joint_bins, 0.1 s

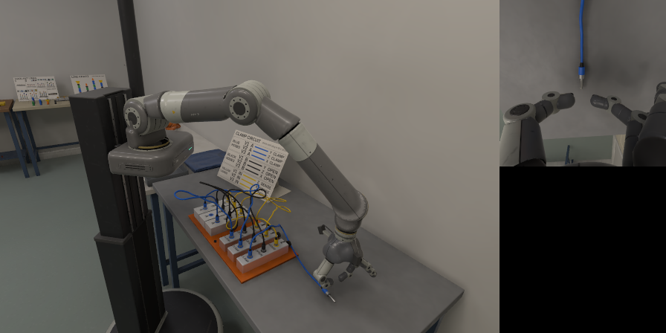R joints 18 72 7 64 -24 52 -57, 723 -168 937, 0 -1 -100, 82 57 0, 25, tips 0 -25 158, 30 125 157, 0 23 160, -30 124 157. Torso joints 996. Base. Camera 556 -867 1619, -15 90 -41, 98 17 3

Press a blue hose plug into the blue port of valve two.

128 128 128 128 128 128 128 41 128 128 128 128 128 128 128 128 128 128 128 128 128 128 128 128
